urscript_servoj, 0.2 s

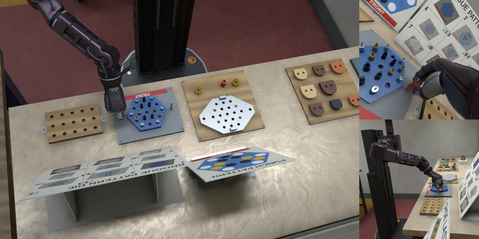R joints 80 80 -104 119 39 -47 65, 453 -314 864, 4 -1 -100, 100 -4 4, 9, tips 13 27 104, 21 50 105, 5 49 105, -8 36 47, -18 35 43. Torso joints 645. Base. Camera 964 -362 1908, -38 20 -90, 29 95 9
servoj([1.3927, 1.3904, -1.8157, 2.0745, 0.6750, -0.8129, 1.1280])
rq_move(225)
set_thumb([0.013, 0.027, 0.104])
set_index([0.021, 0.050, 0.105])
set_middle([0.005, 0.049, 0.105])
set_ring([-0.008, 0.036, 0.047])
set_little([-0.018, 0.035, 0.043])
set_torso([0.645])
set_base([0.000, 0.000, 0.0000])

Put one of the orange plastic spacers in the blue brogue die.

servoj([1.3753, 1.3834, -1.8196, 2.0651, 0.6507, -0.8005, 1.1460])
rq_move(255)
set_thumb([0.014, 0.040, 0.100])
set_index([0.019, 0.043, 0.103])
set_middle([0.005, 0.043, 0.103])
set_ring([-0.008, 0.035, 0.047])
set_base([0.000, 0.000, 0.0002])
